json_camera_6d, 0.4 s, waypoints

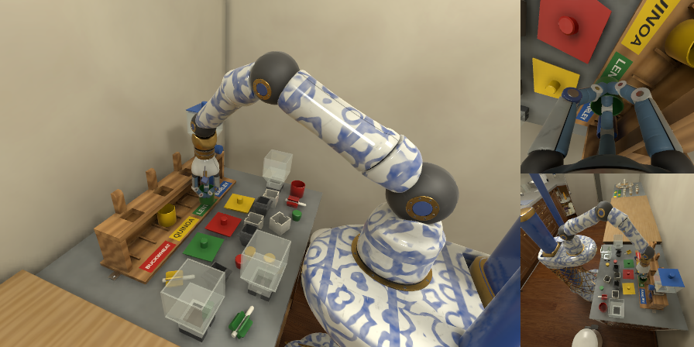R -183 68 902, -8 84 54, -93 -26 26, 0, tips 0 -7 146, 6 3 145, -8 5 146. Base. Camera 609, 7 -86 -51
{"arm": {"position": [-0.183, 0.068, 0.902], "rotation": [-0.359, 0.481, -0.800, -0.930, -0.259, 0.262], "gripper": 0.000, "thumb": [0.000, -0.007, 0.146], "index": [0.006, 0.003, 0.145], "middle": [-0.008, 0.005, 0.146]}, "base": [0.000, 0.000, 0.000]}

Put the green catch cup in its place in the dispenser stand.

{"arm": {"position": [-0.194, 0.076, 0.892], "rotation": [-0.360, 0.478, -0.801, -0.929, -0.261, 0.262], "gripper": 0.005, "thumb": [0.000, 0.006, 0.138], "index": [-0.011, -0.005, 0.134], "middle": [0.011, -0.006, 0.133]}, "base": [0.000, 0.000, 0.000]}
